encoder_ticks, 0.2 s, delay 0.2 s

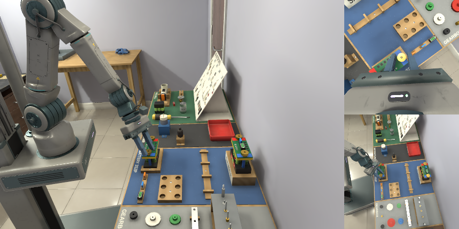R joints 27 15 18 143 -93 23 121, 426 -139 96, 32 -38 -87, -69 -72 6, 32. Torso joints 490. Base. Camera 439 -854 623, 11 87 -48, 99 -16 -6
2360,2216,2258,3676,988,2311,3423,32,490,0,0,2048

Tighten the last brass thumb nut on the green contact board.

2571,2239,2451,3621,1294,2321,2731,32,489,0,0,2048
